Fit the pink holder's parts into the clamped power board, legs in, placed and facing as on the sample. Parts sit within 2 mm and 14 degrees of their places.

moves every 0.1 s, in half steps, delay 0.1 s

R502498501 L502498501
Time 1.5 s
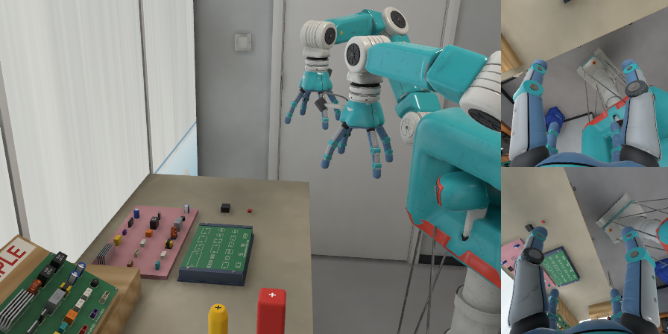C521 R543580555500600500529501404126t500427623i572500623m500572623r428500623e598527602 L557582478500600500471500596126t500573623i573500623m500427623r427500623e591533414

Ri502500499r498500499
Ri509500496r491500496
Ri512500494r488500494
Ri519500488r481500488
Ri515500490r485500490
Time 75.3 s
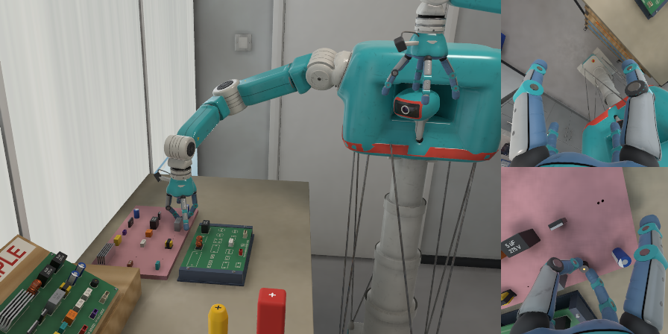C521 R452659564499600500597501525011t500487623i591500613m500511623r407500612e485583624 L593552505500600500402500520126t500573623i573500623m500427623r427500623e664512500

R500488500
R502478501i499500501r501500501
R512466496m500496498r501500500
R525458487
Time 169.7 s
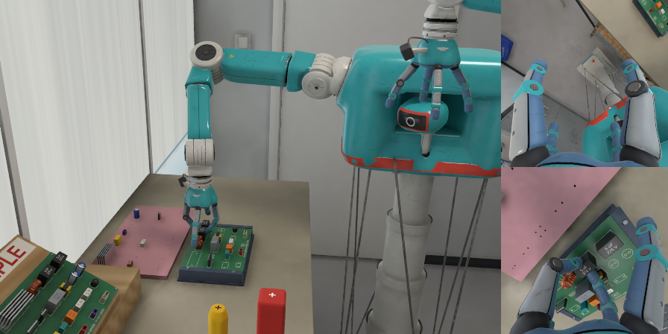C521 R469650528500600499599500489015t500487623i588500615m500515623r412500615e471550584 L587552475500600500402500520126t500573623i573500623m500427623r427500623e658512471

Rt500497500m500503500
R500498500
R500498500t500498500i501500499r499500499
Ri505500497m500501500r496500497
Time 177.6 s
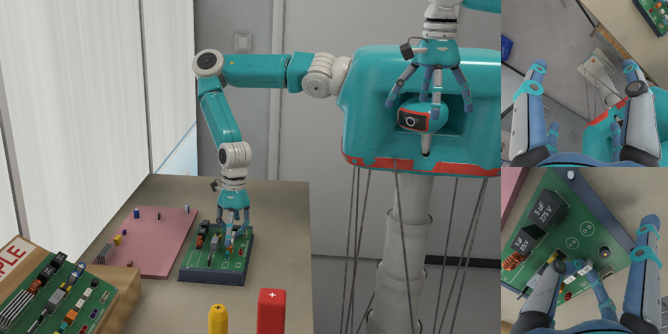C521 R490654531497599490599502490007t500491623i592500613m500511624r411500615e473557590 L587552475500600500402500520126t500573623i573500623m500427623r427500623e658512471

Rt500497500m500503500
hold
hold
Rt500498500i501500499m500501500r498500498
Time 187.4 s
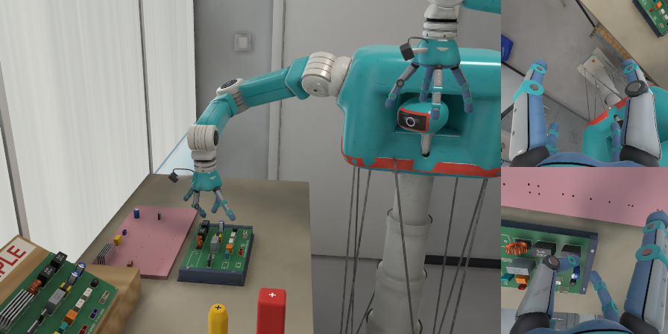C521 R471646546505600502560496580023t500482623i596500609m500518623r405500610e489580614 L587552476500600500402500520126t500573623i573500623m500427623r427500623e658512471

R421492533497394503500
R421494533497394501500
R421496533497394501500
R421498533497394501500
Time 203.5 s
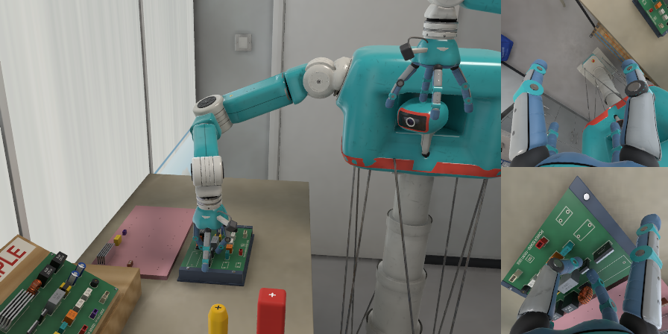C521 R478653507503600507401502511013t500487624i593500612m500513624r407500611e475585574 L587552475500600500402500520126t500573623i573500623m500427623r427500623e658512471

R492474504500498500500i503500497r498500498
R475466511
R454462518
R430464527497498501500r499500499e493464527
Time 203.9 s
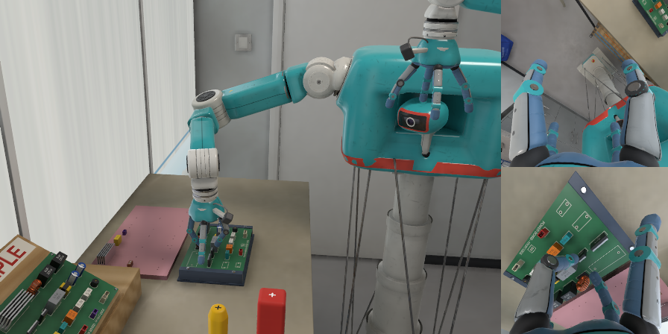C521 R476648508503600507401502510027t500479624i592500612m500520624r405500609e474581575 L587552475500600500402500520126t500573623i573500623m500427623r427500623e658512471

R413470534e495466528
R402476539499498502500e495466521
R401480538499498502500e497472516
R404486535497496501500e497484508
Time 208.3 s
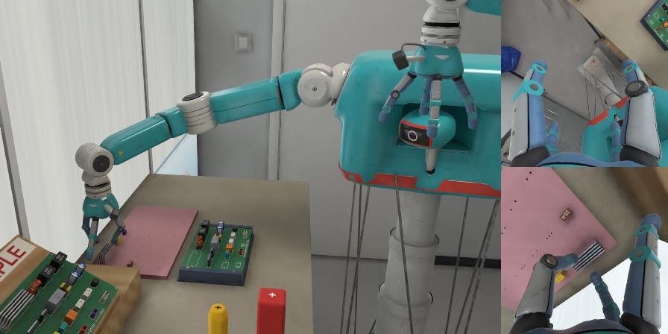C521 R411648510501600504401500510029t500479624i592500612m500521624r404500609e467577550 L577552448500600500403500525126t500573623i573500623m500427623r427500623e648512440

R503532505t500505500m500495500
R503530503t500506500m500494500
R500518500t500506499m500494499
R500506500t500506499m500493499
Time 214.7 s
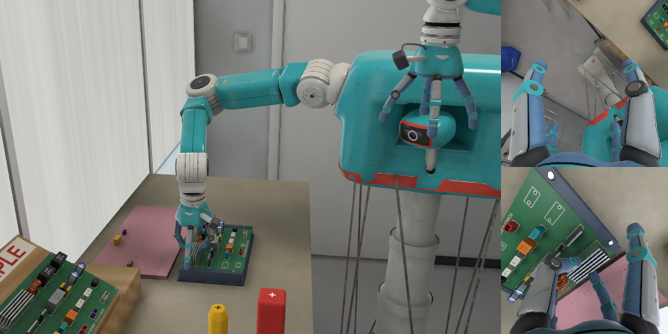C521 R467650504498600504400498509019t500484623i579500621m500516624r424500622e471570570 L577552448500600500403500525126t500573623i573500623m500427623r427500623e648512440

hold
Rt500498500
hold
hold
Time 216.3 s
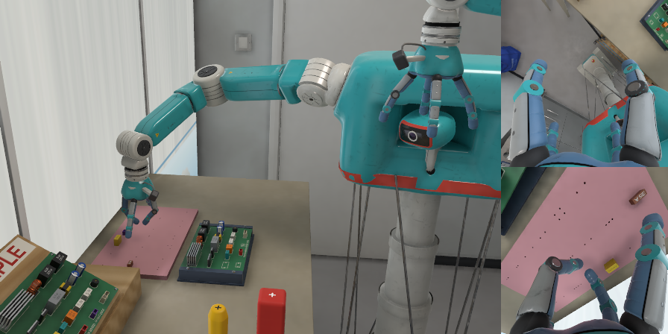C521 R426648534500600501400499510008t500488621i593500611m500509620r407500612e474566580 L577552448500600500403500525126t500573623i573500623m500427623r427500623e648512440

R456528531t500503499i500500499m500497499r501500500
R478526516t500499501i502500498m500504502r499500499
R492516506r499500499
hold
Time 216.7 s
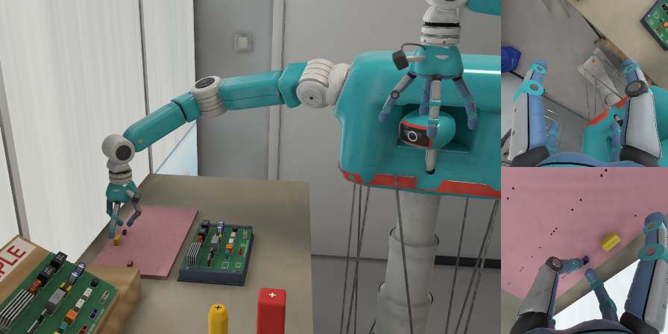C521 R415654542499600501400499510009t500488622i594500610m500510621r407500611e473573575 L577552448500600500403500525126t500573623i573500623m500427623r427500623e648512440

Rt500499501
hold
hold
R499508502r498500498
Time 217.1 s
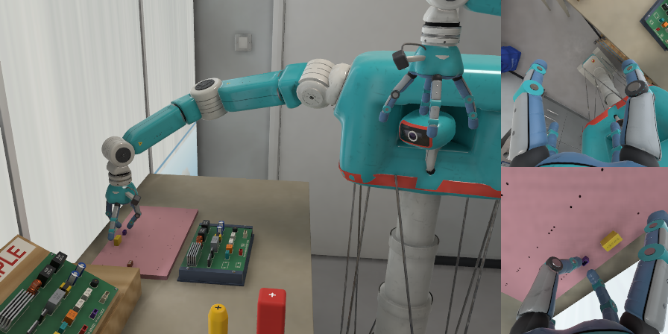C521 R415655542499600501400499510015t500486623i596500608m500514623r405500610e473573575 L577552448500600500403500525126t500573623i573500623m500427623r427500623e648512440

R500518500500502500500t500505500m500496500
R500518500m500495500
R499510502t500506500
R500506500t500505500m500495500
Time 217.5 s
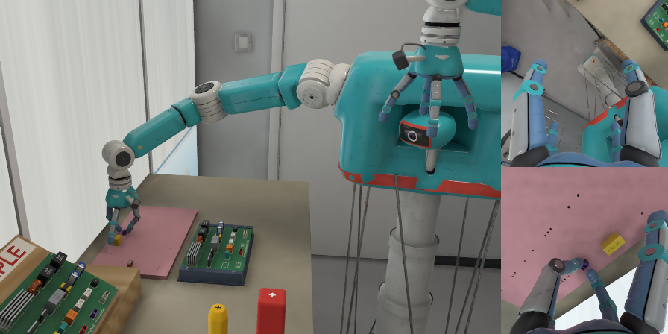C521 R414657542499600501401499510011t500488623i596500608m500513623r405500610e473575573 L577552448500600500403500525126t500573623i573500623m500427623r427500623e648512440

Rt500501500
R501500503t500503497i498500502m500495497r499500499
Ri497500503r501500501
Rt500506498i496500504m500494497r502500501
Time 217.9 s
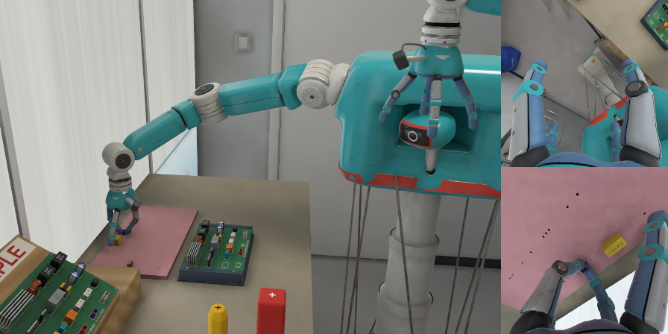C521 R414659542499600501401499510005t500491624i596500608m500510624r405500610e473576573 L577552448500600500403500525126t500573623i573500623m500427623r427500623e648512440

Rt500505499i495500504r502500501
Ri498500502r501500501
Rr503500503
Ri499500501r504500503
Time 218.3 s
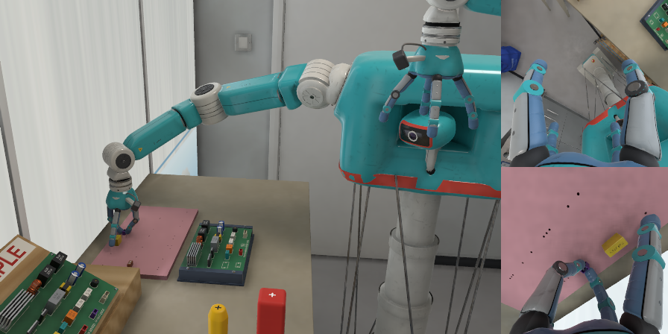C521 R415659542499600501401499510004t500492624i591500613m500510624r408500612e473576573 L577552448500600500403500525126t500573623i573500623m500427623r427500623e648512440

R500488500i499500500r501500501
R504476499
R525466496r500500499e507474528
R553460488r499500499
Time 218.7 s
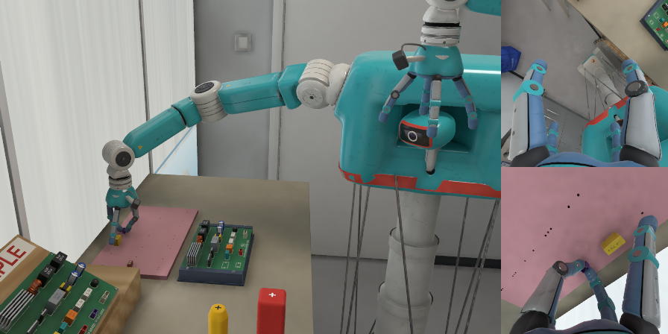C521 R414657542499600501401499510004t500492624i590500614m500510624r410500614e473574574 L577552448500600500403500525126t500573623i573500623m500427623r427500623e648512440

R584460482r500500499
R608466475i504500497r502500501
R619472473e523462546
R624478470499500497500e529488546
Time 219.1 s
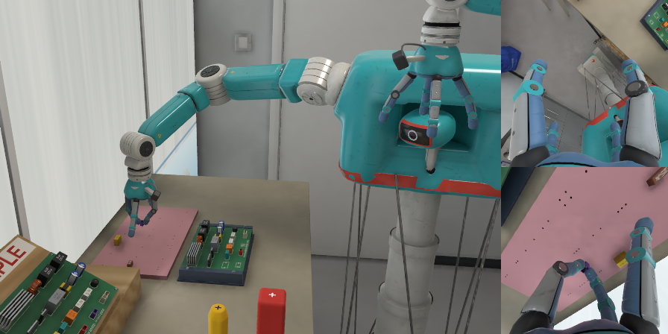C521 R431649538498600501401498510004t500492624i588500616m500510624r410500613e477564585 L577552448500600500403500525126t500573623i573500623m500427623r427500623e648512440

R624482470e538534544
R624484470e536542537
R622488470
R627492469
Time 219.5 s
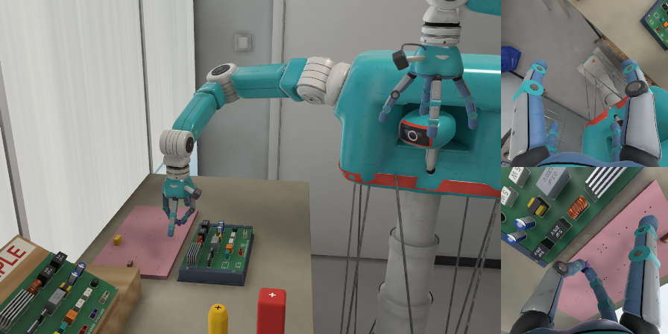C521 R458645531499600501401499511004t500492624i591500613m500510624r412500615e484566594 L577552448500600500403500525126t500573623i573500623m500427623r427500623e648512440

R627498469
R620504471
R605512476e496540482
R582518481e498546480
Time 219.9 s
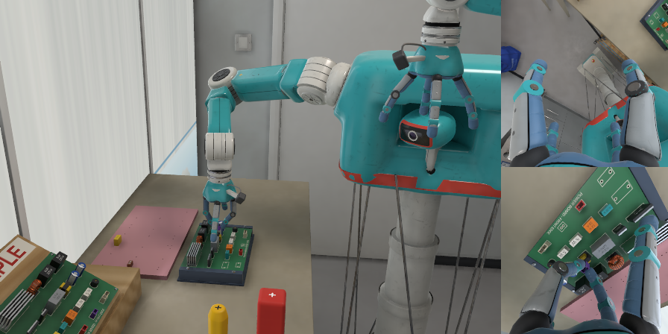C521 R485645524499600501401499510004t500492624i591500613m500510624r412500615e484570593 L577552448500600500403500525126t500573623i573500623m500427623r427500623e648512440

R551526488
R521528494
R504518499
hold
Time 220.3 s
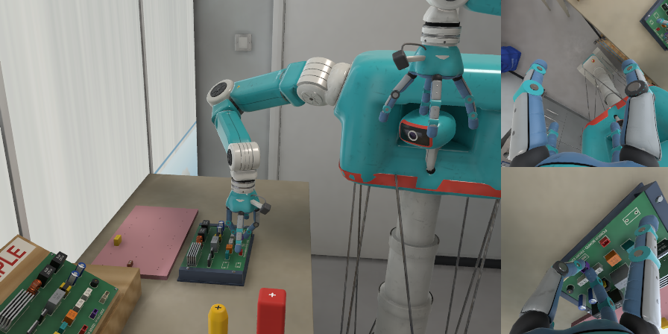C521 R497650521499600501401499510004t500492624i591500613m500510624r412500615e484578590 L577552448500600500403500525126t500573623i573500623m500427623r427500623e648512440

hold
hold
hold
R502500501
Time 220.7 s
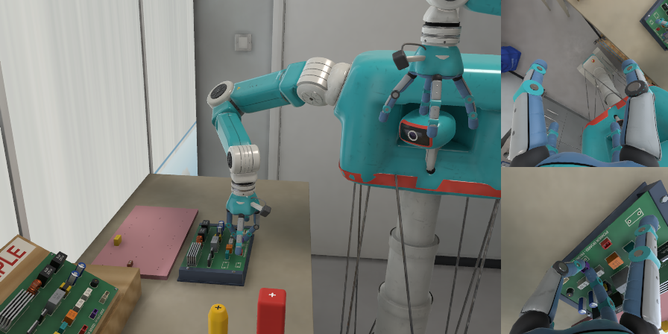C521 R497652521499600501401499510004t500492624i591500613m500510624r412500615e485579590 L577552448500600500403500525126t500573623i573500623m500427623r427500623e648512440

R504504501
R502504501
R500502500
R500504500
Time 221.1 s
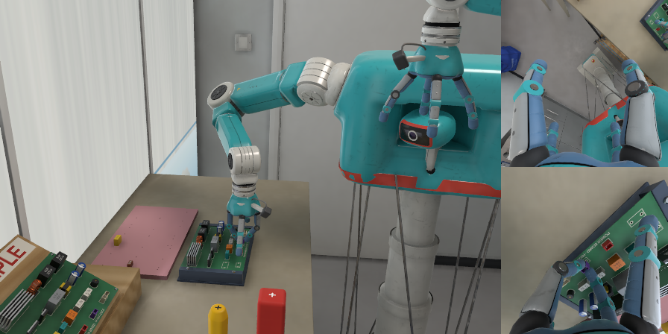C521 R497653521499600501401499510004t500492624i591500613m500510624r412500615e485579590 L577552448500600500403500525126t500573623i573500623m500427623r427500623e648512440

R500506500
hold
R500500500
hold
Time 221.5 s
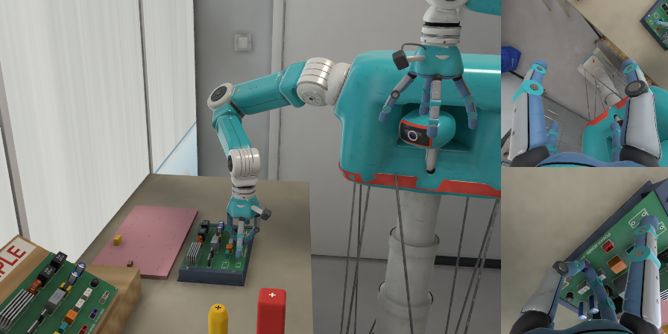C521 R497654521499600501401499510004t500492624i591500613m500510624r412500615e485580589 L577552448500600500403500525126t500573623i573500623m500427623r427500623e648512440

hold
hold
R499500502t500502499m500497498
R499502502498500499500t500499500i501500500m500499500
R502502501t500498500m500502500
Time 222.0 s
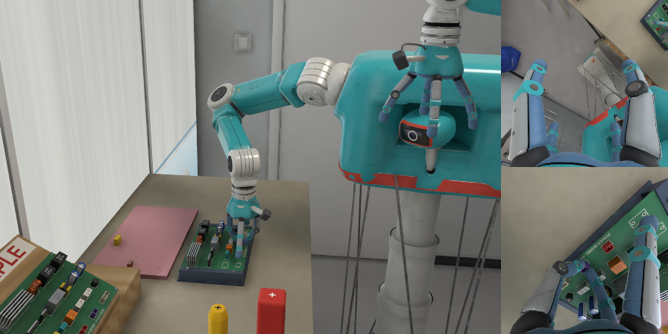C521 R497654521499600500401499510004t500492624i591500613m500510624r412500615e485580589 L577552448500600500403500525126t500573623i573500623m500427623r427500623e648512440

Rt500497500m500503500
Rt500496500i500500501m500504500
Rt500496500r499500499
R499498502i503500498m500501500r496500497
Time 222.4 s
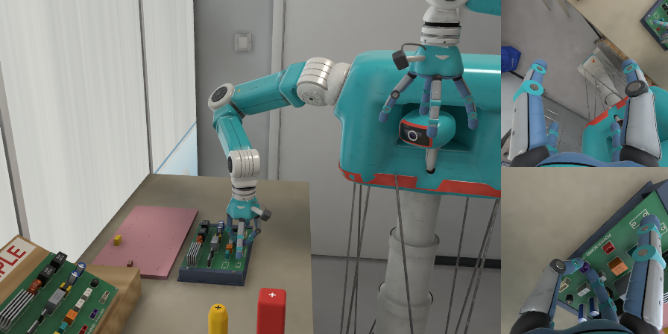C521 R497655521500600500401500510012t500488624i591500613m500513624r412500615e485580590 L577552448500600500403500525126t500573623i573500623m500427623r427500623e648512440

Rt500499499i504500497r495500496
R499496502i504500497m500499499r495500497
R500484500t500501499i504500497
R494470500t500497500m500503500r497500498
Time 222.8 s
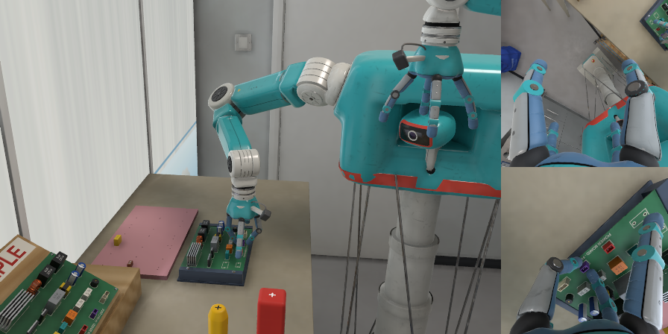C521 R497654521500600500401500510013t500486623i594500611m500513623r406500611e485580590 L577552448500600500403500525126t500573623i573500623m500427623r427500623e648512440

R466466506t500497500i502500498m500503500r498500498
R436470508m500503500
R406478508e494462506
R389484511r498500498e496472505
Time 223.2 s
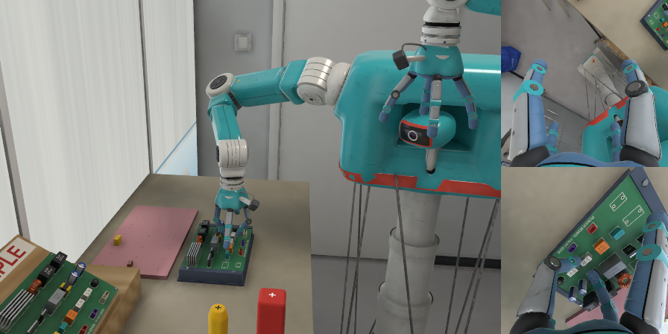C521 R490649522500600500401500510018t500484623i596500609m500515623r405500610e484573591 L577552448500600500403500525126t500573623i573500623m500427623r427500623e648512440

R380488512r497500497
R378490511
R378494511501500503500
R378498511
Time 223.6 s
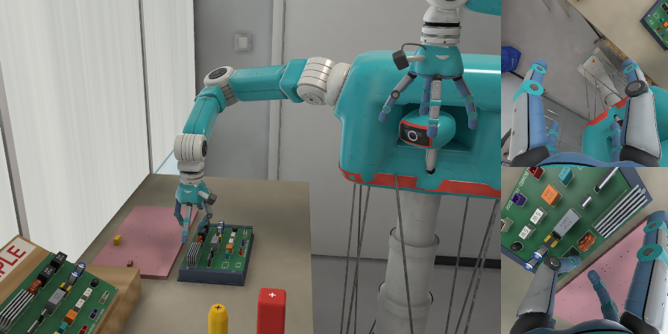C521 R461646525500600500401500510019t500484623i596500608m500516623r406500610e482568591 L577552448500600500403500525126t500573623i573500623m500427623r427500623e648512440

R378500511
R378502511
R380506510
R387510510e475528443
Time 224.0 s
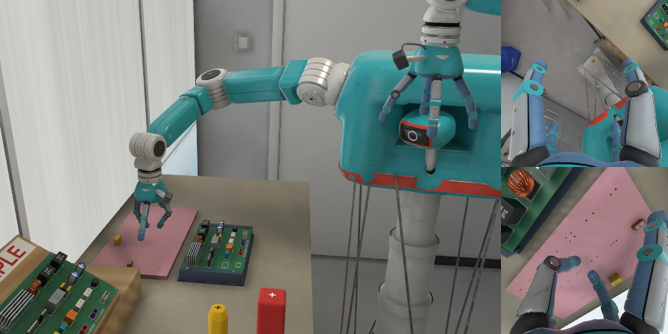C521 R435647527500600500401500510019t500484623i596500608m500516623r406500610e477568583 L577552448500600500403500525126t500573623i573500623m500427623r427500623e648512440

R399514510e481536443
R421518509
R451522507
R477522505
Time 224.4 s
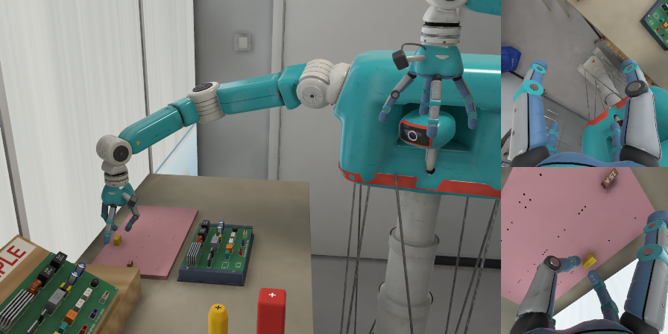C521 R415650529500600500401500510019t500484623i596500608m500516623r406500610e472575570 L577552448500600500403500525126t500573623i573500623m500427623r427500623e648512440

R492514504
R497504501
hold
hold
hold
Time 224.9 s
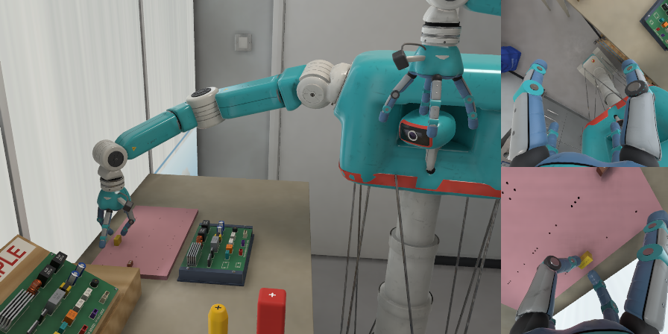C521 R413653529499600501401499510019t500484623i596500608m500516623r406500610e471577567 L577552448500600500403500525126t500573623i573500623m500427623r427500623e648512440

R500506500
R500516500t500504500m500496500r498500498
R500518500t500505500m500495500
R500512500t500505500m500495500
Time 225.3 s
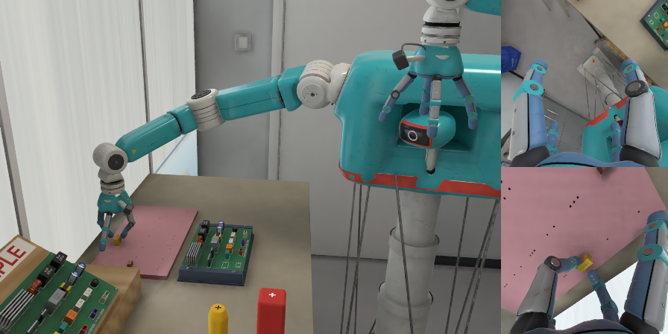C521 R413656529499600501401499510016t500485623i596500608m500515623r406500611e471579566 L577552448500600500403500525126t500573623i573500623m500427623r427500623e648512440

R500506500t500505500m500495500
Rt500505500m500494500
R501500503t500502499m500496498
Rt500502498i497500503m500495497r499500499
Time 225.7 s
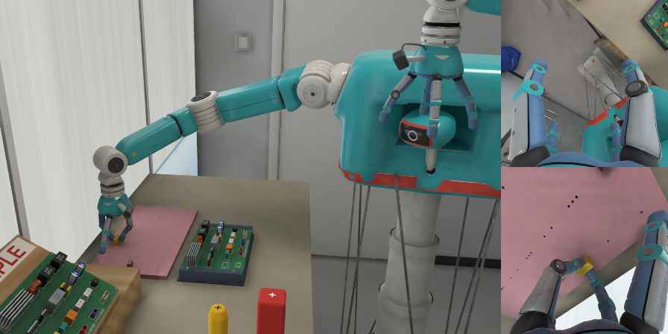C521 R413657529499600500401499510009t500489624i596500608m500511625r407500611e472580565 L577552448500600500403500525126t500573623i573500623m500427623r427500623e648512440

Ri495500504r501500500
R499500502
Rm500496498
Ri497500502r498500499
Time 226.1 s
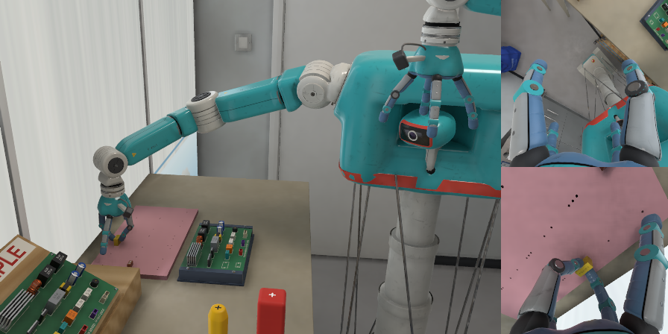C521 R413657529499600501401499511009t500489623i592500612m500511623r410500613e472580565 L577552448500600500403500525126t500573623i573500623m500427623r427500623e648512440

R500496500
R502488501
R504478499
R522466493i499500501r501500500
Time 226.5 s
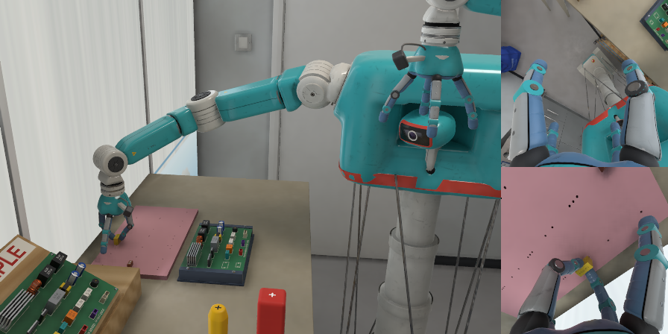C521 R413656529499600501401499511009t500489623i589500614m500511623r408500613e471579565 L577552448500600500403500525126t500573623i573500623m500427623r427500623e648512440

R544460481
R574460470i499500501r502500502e510466546
R598464461e509470541
R608470456e508472532
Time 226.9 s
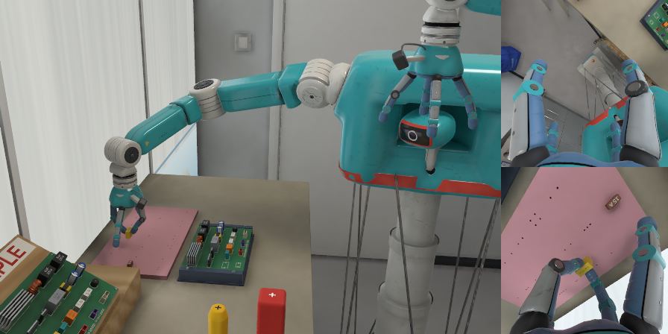C521 R425648524499600501401499510009t500489623i589500615m500511623r409500613e472573573 L577552448500600500403500525126t500573623i573500623m500427623r427500623e648512440

R613474454r500500499e507478523
R613480452e504490512
R613484452e500498500
R613488454e496504492
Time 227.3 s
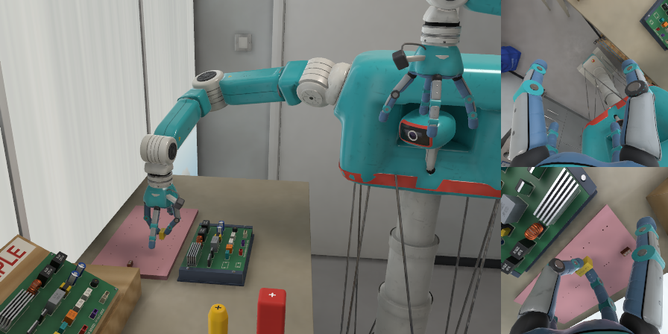C521 R449644513498600501401498510009t500489623i588500615m500511623r412500615e474568578 L577552448500600500403500525126t500573623i573500623m500427623r427500623e648512440

R615490452e492510480
R613496454e491522471
R608502454499498497500
R593512462
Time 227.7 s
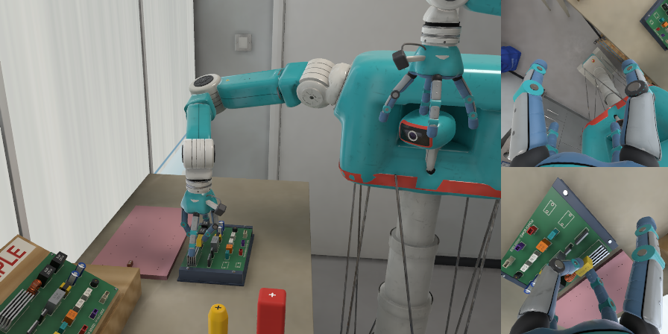C521 R474643503498600500401498510009t500489623i588500615m500511623r413500616e472570574 L577552448500600500403500525126t500573623i573500623m500427623r427500623e648512440

R571522471
R541528484
R516528495
R504518501
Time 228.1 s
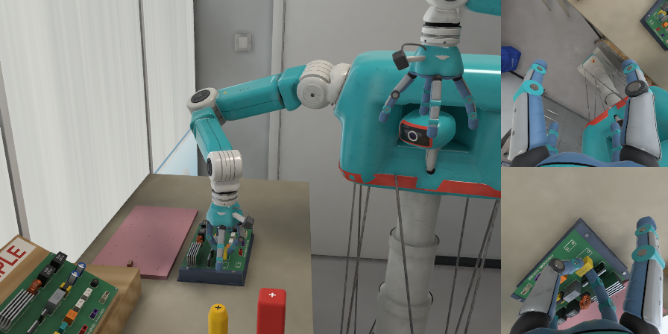C521 R486647497499600500400499510009t500489623i588500615m500511623r413500616e472579567 L577552448500600500403500525126t500573623i573500623m500427623r427500623e648512440

R499506502
hold
hold
hold
R498500499500502500500
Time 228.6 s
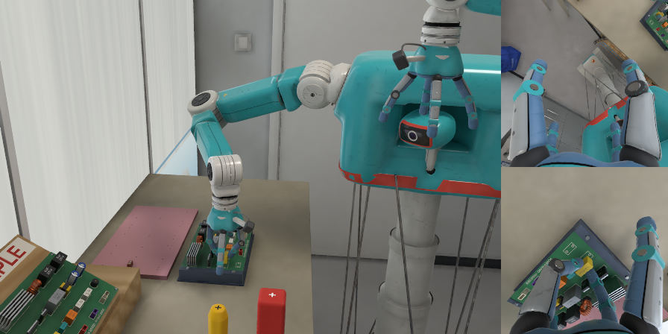C521 R487650497499600500400499510009t500489623i588500615m500511623r413500616e472581567 L577552448500600500403500525126t500573623i573500623m500427623r427500623e648512440

R499502497501502498500
R499504497
R500504500
R500504500
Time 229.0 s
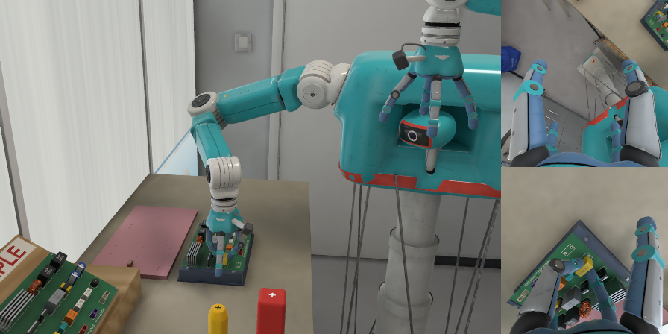C521 R486651497500600500401500511009t500489623i588500615m500511623r413500616e472581566 L577552448500600500403500525126t500573623i573500623m500427623r427500623e648512440

R500504500
hold
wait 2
R501498503
hold
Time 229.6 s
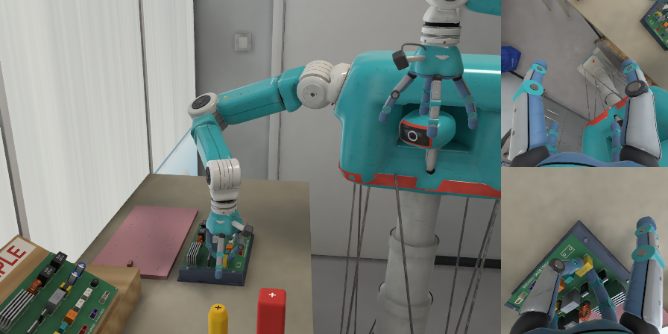C521 R486652497500600500401500510009t500489623i588500615m500511623r413500616e473582566 L577552448500600500403500525126t500573623i573500623m500427623r427500623e648512440

hold
hold
R500500500t500501499m500498499r498500498
R499502502t500499500m500499500r499500500
R499502502500502500500t500499500m500502500
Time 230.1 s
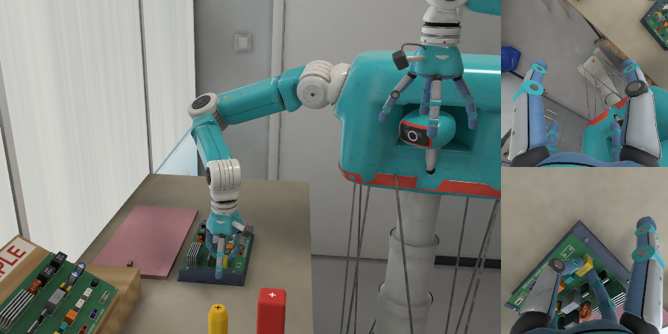C521 R486653497500600500401500510009t500488623i588500615m500511623r414500616e473582566 L577552448500600500403500525126t500573623i573500623m500427623r427500623e648512440

Rt500497500m500503500r499500499
R502498501m500503500
Ri501500499m500503500
Ri504500497r495500496
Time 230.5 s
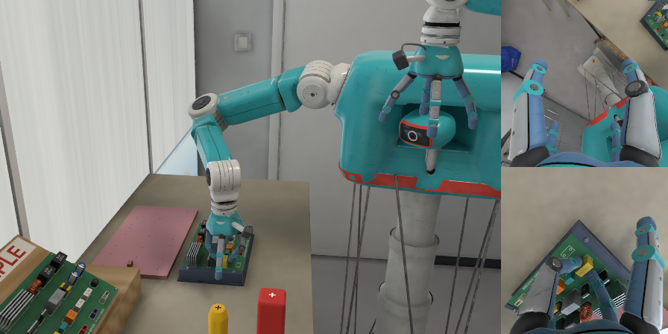C521 R486653497500600500401500511015t500485623i588500615m500514623r413500616e473583566 L577552448500600500403500525126t500573623i573500623m500427623r427500623e648512440

Ri506500495m500501500r493500495
R499496502t500496500i506500495m500504500r493500494
R496484501500502500500t500495500m500505500r495500496
R487472502500510500500i503500498m500505500r497500497
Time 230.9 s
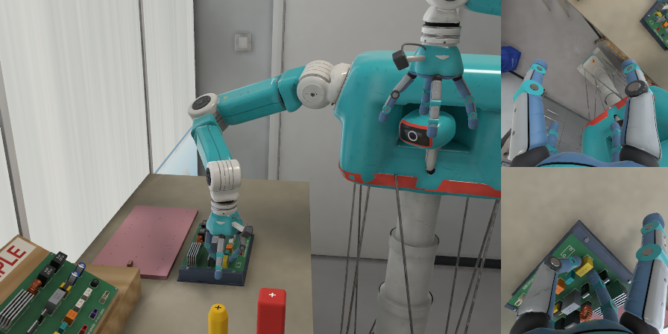C521 R486653497500600500401500511018t500484623i593500611m500515623r407500612e473583566 L577552448500600500403500525126t500573623i573500623m500427623r427500623e648512440

R458468505497532501500r498500498e501484517
R430472508496554501500
R404480510495574503500
R387486510496588505500
